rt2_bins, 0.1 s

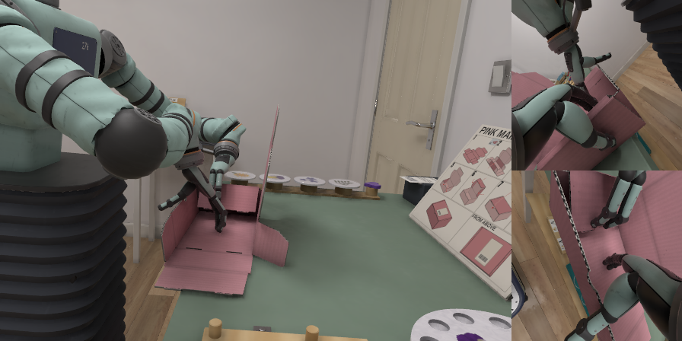R 353 -42 829, -30 -29 -91, 90 24 -37, 81, tips 13 -24 95, 18 105 94, 4 105 95. L 394 80 842, 0 -22 -97, 1 97 -22, 45, tips 11 -9 105, 18 -67 106, 3 -67 105. Base. Camera 479 -812 1117, 1 98 -21, 100 1 8

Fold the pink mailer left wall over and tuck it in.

0 128 125 128 128 128 135 0 128 133 130 128 125 129 128 126 128 128 126 128 128 128 128 123 128 128 128 128 128 128 128 128 128 128 128 128
